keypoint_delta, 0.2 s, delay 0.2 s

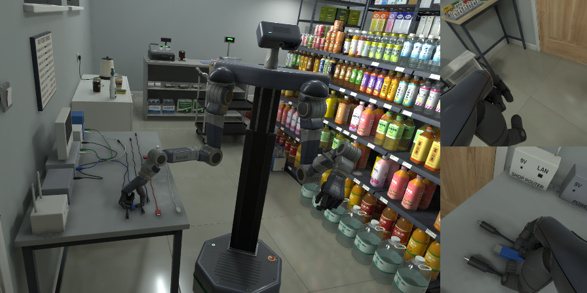R -284 756 1110, 13 93 -34, -92 -1 -38, 8, tips 18 30 106, 18 62 107, 7 44 74, -10 40 66, -21 39 60. L 418 599 996, -34 94 7, 21 1 98, 12, tips 18 -28 107, 17 -67 108, 6 -43 74, -10 -40 66, -21 -39 60. Base. Camera 752, 4 37 93, 99 -10 0

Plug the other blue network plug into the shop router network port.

R501509501505499503497500499t499497501i501494501m500500499r500500500l500500500 L499500499500500496502500505i500500500m500500500r500500500l500500500 B500500500
